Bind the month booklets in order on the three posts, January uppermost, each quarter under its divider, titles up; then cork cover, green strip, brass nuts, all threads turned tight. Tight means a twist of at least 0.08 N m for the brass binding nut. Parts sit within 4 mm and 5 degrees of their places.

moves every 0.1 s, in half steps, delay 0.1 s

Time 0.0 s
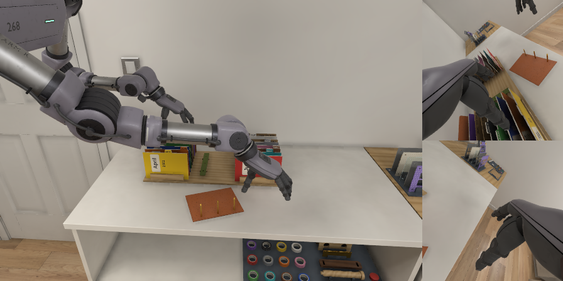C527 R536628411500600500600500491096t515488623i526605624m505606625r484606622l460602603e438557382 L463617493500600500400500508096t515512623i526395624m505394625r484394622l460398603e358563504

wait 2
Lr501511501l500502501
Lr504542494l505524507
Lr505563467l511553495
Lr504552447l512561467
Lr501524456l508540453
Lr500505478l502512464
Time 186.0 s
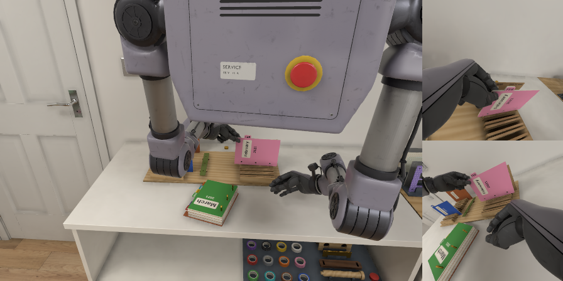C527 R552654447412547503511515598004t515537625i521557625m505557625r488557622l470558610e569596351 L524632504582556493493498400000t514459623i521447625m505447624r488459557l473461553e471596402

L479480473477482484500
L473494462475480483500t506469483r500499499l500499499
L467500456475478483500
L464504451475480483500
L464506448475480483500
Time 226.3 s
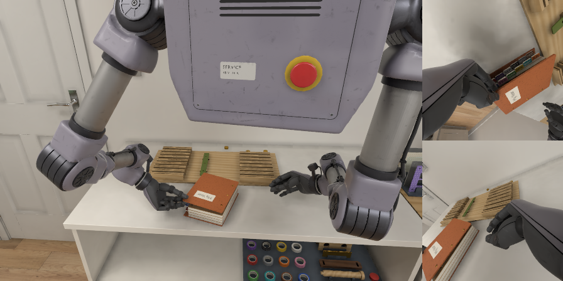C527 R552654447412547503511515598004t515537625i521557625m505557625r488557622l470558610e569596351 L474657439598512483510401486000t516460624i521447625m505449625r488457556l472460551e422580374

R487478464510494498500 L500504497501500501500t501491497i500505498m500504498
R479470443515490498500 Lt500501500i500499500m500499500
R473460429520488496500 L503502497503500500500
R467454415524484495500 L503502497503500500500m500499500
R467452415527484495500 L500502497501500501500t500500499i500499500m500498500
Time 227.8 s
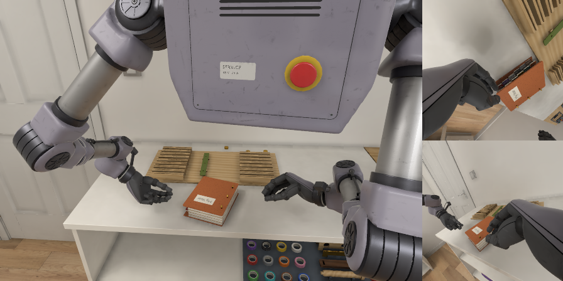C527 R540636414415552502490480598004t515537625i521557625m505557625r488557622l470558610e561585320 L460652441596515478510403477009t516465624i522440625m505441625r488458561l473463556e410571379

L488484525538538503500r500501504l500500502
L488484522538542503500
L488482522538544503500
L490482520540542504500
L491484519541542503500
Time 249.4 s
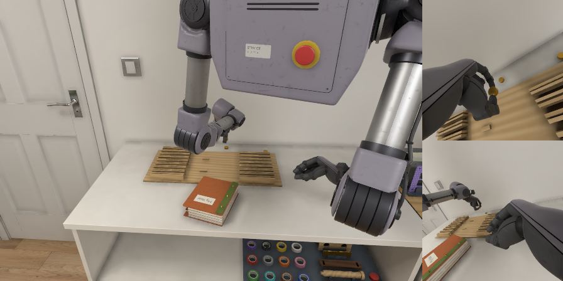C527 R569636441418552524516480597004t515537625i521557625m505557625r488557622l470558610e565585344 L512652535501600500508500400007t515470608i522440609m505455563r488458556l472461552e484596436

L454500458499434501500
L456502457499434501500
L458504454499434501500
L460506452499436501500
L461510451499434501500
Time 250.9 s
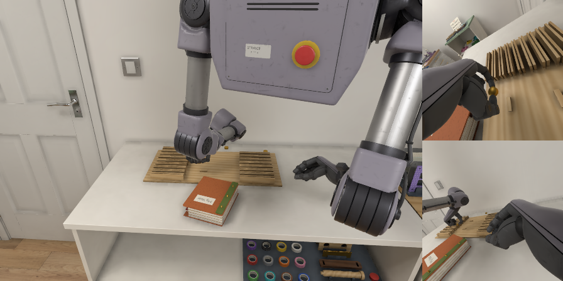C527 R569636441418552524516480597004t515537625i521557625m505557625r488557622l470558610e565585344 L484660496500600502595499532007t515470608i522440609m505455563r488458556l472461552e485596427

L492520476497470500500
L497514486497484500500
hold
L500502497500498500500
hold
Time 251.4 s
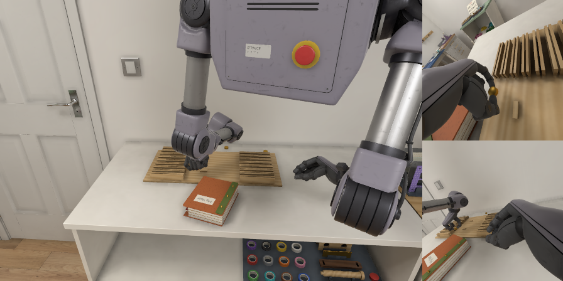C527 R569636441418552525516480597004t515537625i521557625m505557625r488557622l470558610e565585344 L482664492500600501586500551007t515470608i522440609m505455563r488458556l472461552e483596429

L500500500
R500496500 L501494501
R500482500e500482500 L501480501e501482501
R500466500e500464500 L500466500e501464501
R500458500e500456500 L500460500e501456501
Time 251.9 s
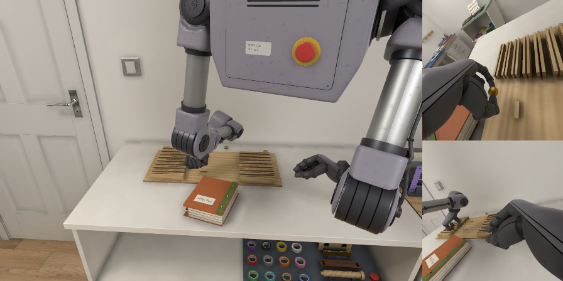C527 R569633441418552525516480597004t515537625i521557625m505557625r488557622l470558610e565583344 L482661492500600500586500551007t515470608i522440609m505455563r488458556l472461552e483594429

R500462500e501460501 L500464500e501460501
R500472500e501470501 L500472500e501470501
hold
hold
hold
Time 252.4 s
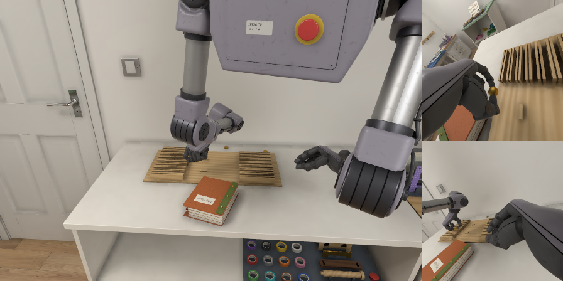C527 R569626441418552524516480597004t515537625i521557625m505557625r488557622l470558610e565574344 L482654492500600501586500551007t515470608i522440609m505455563r488458556l472461552e483585429

Lt502494498i499508496r500499499l500499499
hold
B499498500
B497490500
B494478500
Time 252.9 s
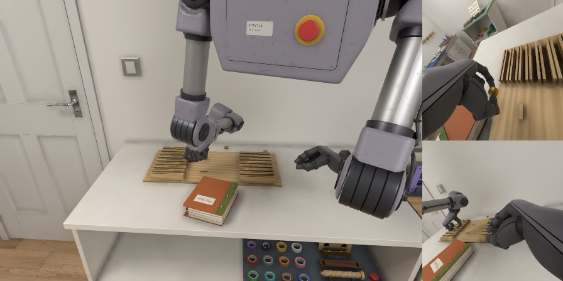C527 R569626441418552525516480597004t515537625i521557625m505557625r488557622l470558610e565575344 L482654491500600501586500551007t515470608i522441609m505455563r488457555l472460551e483586429

B490464500
B487452500
B485445500
B484442500
B484444500
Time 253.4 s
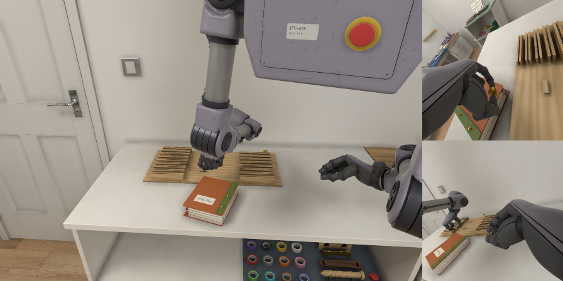C527 R589626421418553524516480597004t515537625i521557625m505557625r488557622l470558610e585575324 L502654472500600500586500551007t515470608i522441609m505455563r488457555l472460551e503586409

B485449500
B488457500
B492470500
B495483500
hold
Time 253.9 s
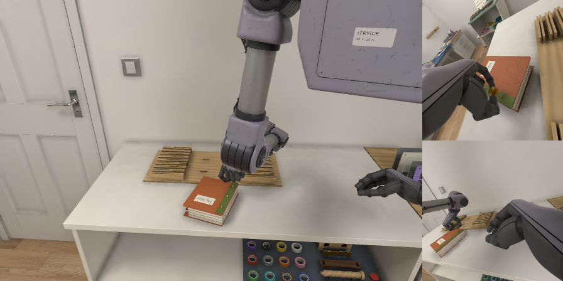C527 R604626406418553524516480597004t515537625i521557625m505557625r488557622l470558610e599575310 L517654457500600501586500551007t515470608i522441609m505455563r488457555l472460551e517586395

hold
hold
hold
hold
hold
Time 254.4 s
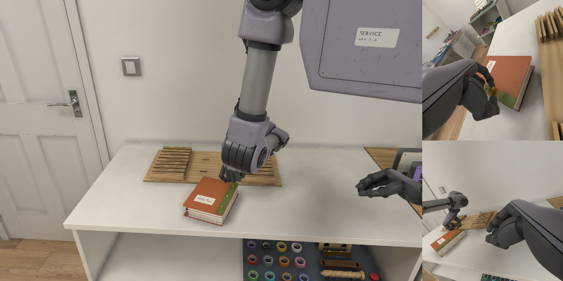C527 R604626406418552524516480597004t515537625i521557625m505557625r488557622l470558610e599575309 L517654457500600501586500551007t515470608i522441609m505455563r488457555l472460551e518586394

L501506501
L503514503
L502518504500502500500
L502518504
L501514501
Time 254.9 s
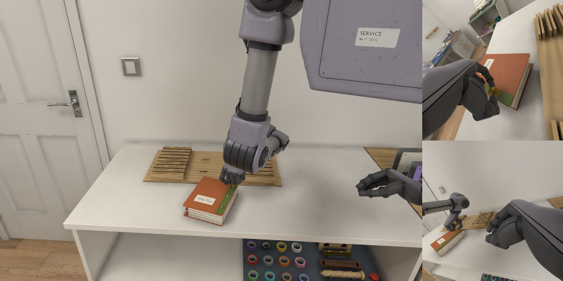C527 R604626406418552525516480597004t515537625i521557625m505557625r488557622l470558610e599575309 L517657457500600500587500550007t515470608i522441609m505455563r488457555l472460551e519586395

L501512501
L500508500
L500506500
L500506500
L500506500
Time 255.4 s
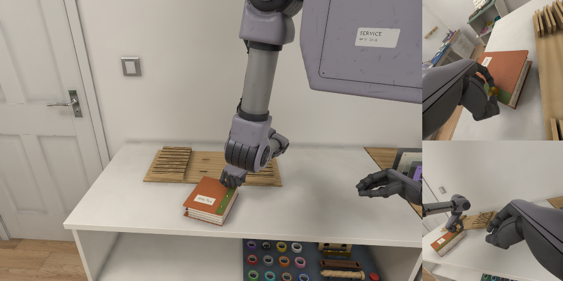C527 R604626406418552525516480597004t515537625i521557625m505557625r488557622l470558610e599575309 L517660457500600500587500550007t515470608i522441609m505455563r488457555l472460551e520586395

hold
hold
hold
L500502500
L500508500
L500508500499508499500
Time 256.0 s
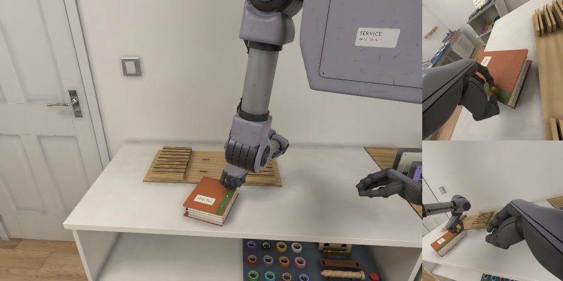C527 R604626406418552525516480597004t515537625i521557625m505557625r488557622l470558610e600575309 L517660457500600500587500550007t515470608i522441609m505455563r488457555l472460551e520586396

L500504500499520499500
L500504500500540500500
L499504501501566501500
L499502501500562500500
L500502500500534500500
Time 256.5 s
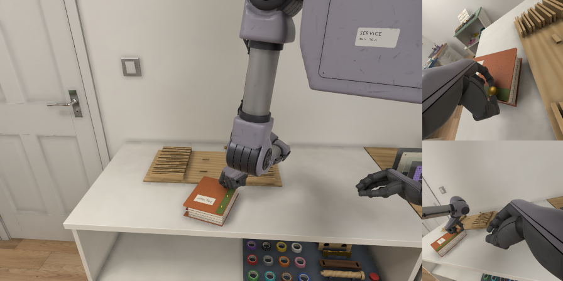C527 R604626406418552524516480597004t515537625i521557625m505557625r488557622l470558610e600575309 L517662457500600500598500522007t515470608i522441608m505455563r488457555l472460551e520586389

hold
hold
hold
L500502500500520500500
L500502500500546500500
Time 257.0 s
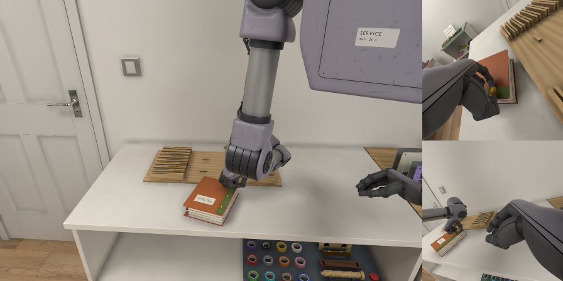C527 R604626406418552524516480597004t515537625i521557625m505557625r488557622l470558610e600575309 L517662457500600500600500507007t515470608i522441608m505455563r488457555l472460551e520585386

L499502501500572500500
L500502503500596500500
L500502503501608499500
L500502503501610499500
L501502501501610499500
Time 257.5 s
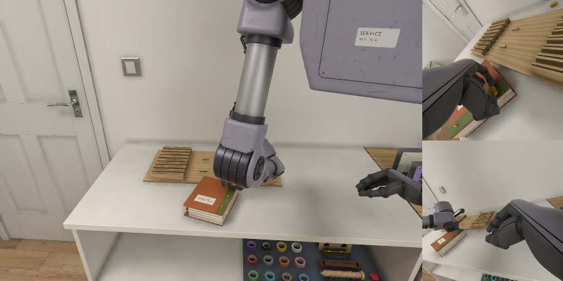C527 R604626406418552524516480597004t515537625i521557625m505557625r488557622l470558610e600575309 L516662458500600499580500440007t515470608i522441608m505455563r488457555l472460551e511580373

L501502501501606499500
L501502501501604499500
L503502500500596497500
L503502500499586499500
L500502500500574500500
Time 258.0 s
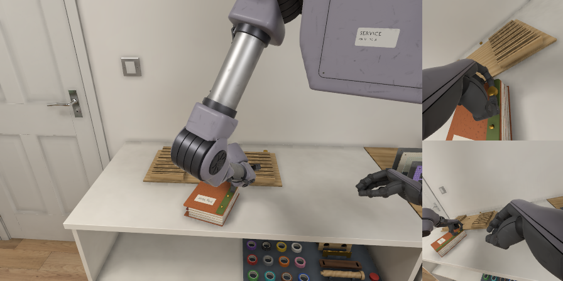C527 R604626406418552524516480597004t515537625i521557625m505557625r488557622l470558610e600575309 L517662459500600500495500400007t515470608i522441608m505455563r488457555l472460551e491571370

L500502500500568500500
L500502500500568500500
L501502499500572500500
L501502499499576499500
L501502499497578500500
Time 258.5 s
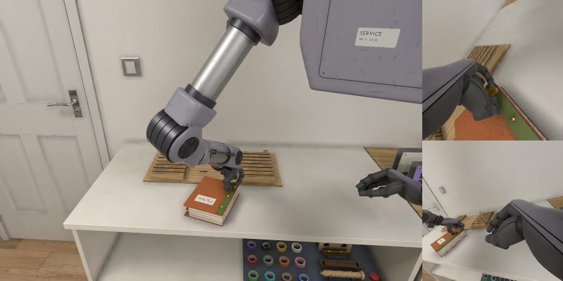C527 R604626406418552525516480597004t515537625i521557625m505557625r488557622l470558610e600575309 L517662459500600501429500429007t515470608i522441608m505455563r488457555l472460551e475565384

L500502497499590501500
L501502496499600499500
L501502496499606499500
L501502496497610500500
L500502494497608500500
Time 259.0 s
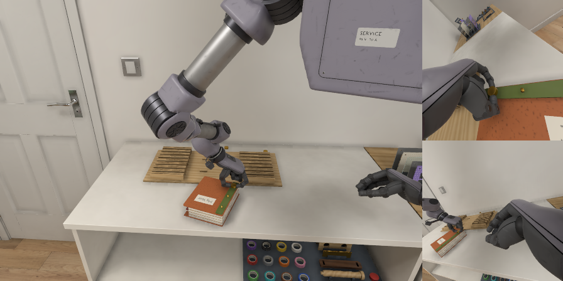C527 R604626406418552525517480597004t515537625i521557625m505557625r488557622l470558610e599575309 L518662459500600502400500501007t515470607i522441608m505455563r488457555l472460551e473565401

L498502496497610500500
L498502496497610503500
L498502496499610504500
L497502497499596504500
L497502497497574503500
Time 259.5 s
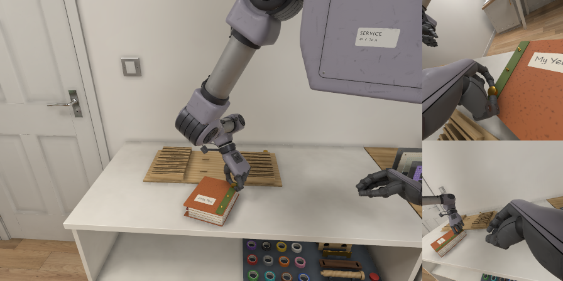C527 R604626406419553525517480597004t515537625i521557625m505557625r488557622l470558610e599575309 L519662458501600501448500586007t515470608i522441608m505455563r488457555l472460551e492576412

L496500499497546503500i499506498
hold
L497502500500504503500
hold
hold
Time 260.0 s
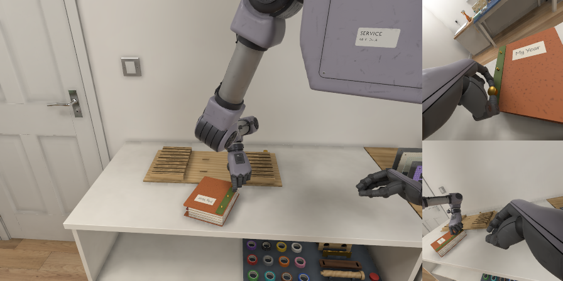C527 R604626406418552525516480597004t515537625i521557625m505557625r488557622l470558610e599575309 L519662458501600500483500598007t515470608i522441609m505455563r488457555l472460551e502580413

Lt501497499i500503499
L497500500t500501500i500501500
L497498500501498501500i500499500
L499494501501496501500t500501500
L499492501500484500500t500501500i500499500
L500494503500466500500t500502500i500499500
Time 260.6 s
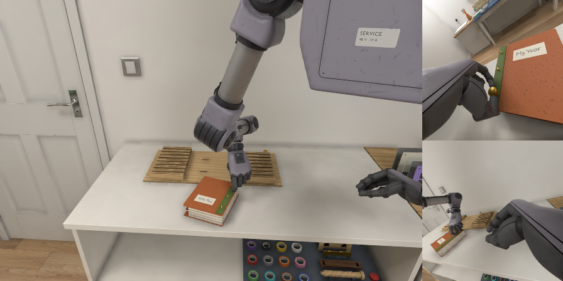C527 R604626406418552524516480597004t515537625i521557625m505557625r488557622l470558610e600575309 L519661458500600500480500598009t515472608i522439609m505455563r488457555l472460551e501580413

L499496504500438500500t500506501i500494500m500500501r500501501l500500501
L500498503500412500500t501507500i501490499m500501505r500501505l500501504
L497498503501398499500t501504500i501491500m500502507r500503506l501503505
L499498501501392499500t501500500i501496500m500502508r500503507l501502506
L497498503500390497500m500500506r500501505
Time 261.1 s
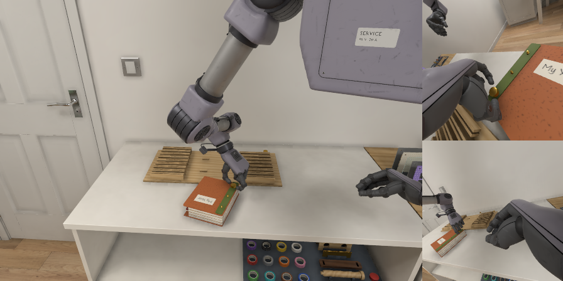C527 R604626406418552524516480597004t515537625i521557625m505557625r488557622l470558610e600575309 L518660459499600501420499560020t515478608i523429609m505457568r489459560l473462555e485573410

L497500503500392497500i500501500m500499504r500500504l500500503
L496500502501392499500r500499503l500500502
L497500500501394499500r500500502
L499500499503400497500m500500501
L499500499504410498500
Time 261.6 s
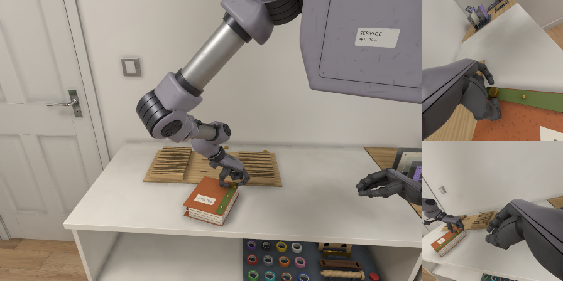C527 R604626406418552524516480597004t515537625i521557625m505557625r488557622l470558610e600575309 L517660459499600499406499465019t516477609i523430609m505456574r489460566l473462559e470562397

L499500499503418500500
L500500500503424500500
L500500500503428500500
L500500497501428501500
L500502497501428501500
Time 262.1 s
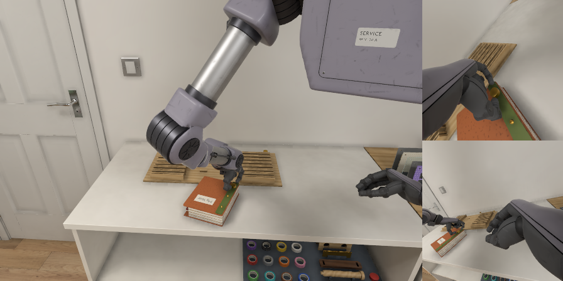C527 R604626406418552524516480597004t515537625i521557625m505557625r488557622l470558610e600575309 L517660459501600499454500411018t516477609i523430609m505456574r489460566l473462559e480567377

L500502497501422501500
L500502497501410501500
L501500499501402501500
L501500499501396501500
L500500497501390501500
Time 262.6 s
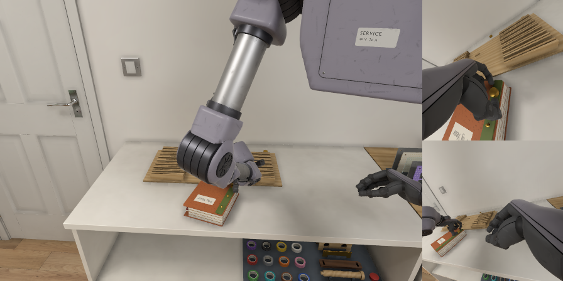C527 R604626406418552525517480597004t515537625i521557625m505557625r488557622l470558610e599575309 L516660458501600500543500410018t516477609i523430609m505456574r489460566l473462559e500575368

L501500496500392500500
L503500497499392501500
L504500498499392501500
L504500498499388501500
L503500497497392500500
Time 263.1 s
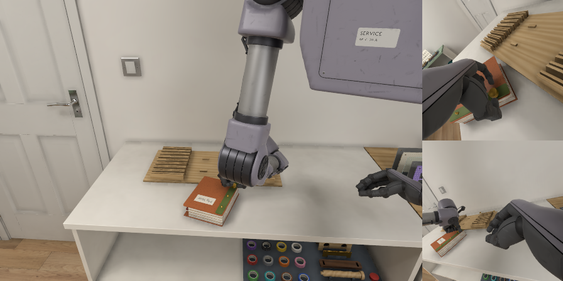C527 R604626406419553525517480597004t515537625i521557625m505557625r488557622l470558610e599575309 L517660458501600502598499479018t516477609i523430609m505456574r489460566l473462559e515583377

L504498498497400500500
L504498498497418500500
L503500500496446499500
L501500499496474499500
L501500501497494500500
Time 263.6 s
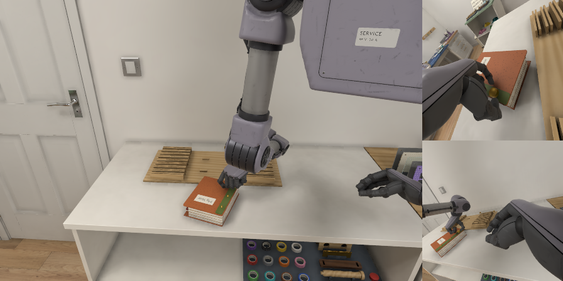C527 R604626406418552525517480597004t515537625i521557625m505557625r488557622l470558610e599575309 L517660458500600501587499550018t516477609i523430609m505456574r489460566l473462559e520586395

L501500499
hold
Lt500498500i500502501
L501502499t500496500i500504501
L501504499t500496500i500505500
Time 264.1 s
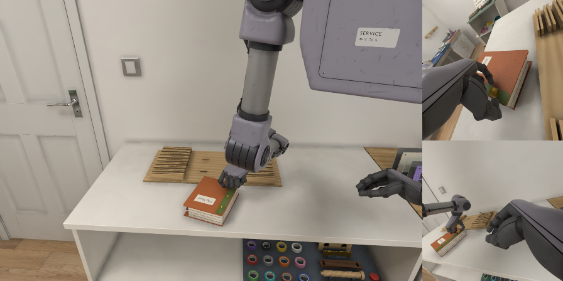C527 R604626406418552525516480597004t515537625i521557625m505557625r488557622l470558610e600575309 L517660457500600500587500550017t516476609i523431610m505456574r489460566l473462559e520586396

L501504499t500497500i500505500
Li500505500
Lt500498500i500505500
Lt500498500i500505500
Lt500497500i500501500
Lt500500499i500502499
